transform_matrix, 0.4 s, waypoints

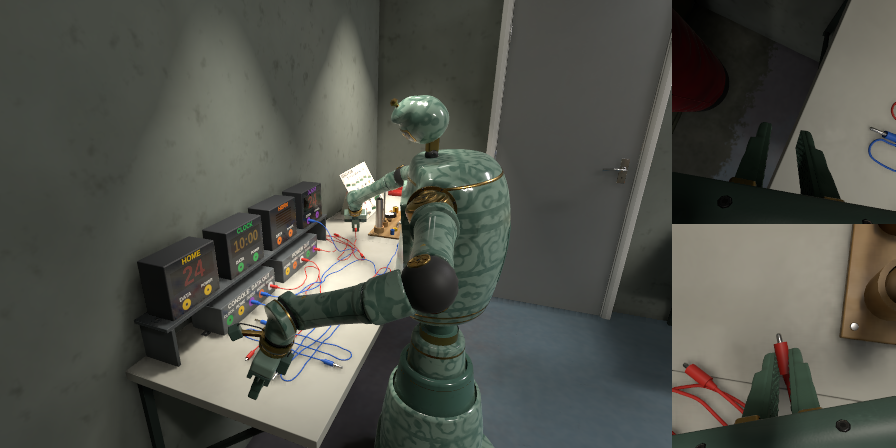R 390 -722 44, 5 -44 -90, -99 -14 2, 11. L 412 509 137, 38 -1 -92, 0 -100 1, 25. Base. Camera 100 1125 753, 20 -92 -34, -98 -20 -2
right matrix: 0.138 -0.989 0.047 0.390 -0.888 -0.145 -0.436 -0.722 0.438 0.019 -0.899 0.044; gripper: 0.011
left matrix: 0.923 0.002 0.384 0.412 0.005 -1.000 -0.008 0.509 0.384 0.009 -0.923 0.137; gripper: 0.025
base: 0.000 0.000 0.000

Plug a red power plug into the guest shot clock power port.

right matrix: 0.523 -0.818 0.238 0.431 -0.734 -0.575 -0.362 -0.662 0.433 0.015 -0.902 0.110; gripper: 0.000
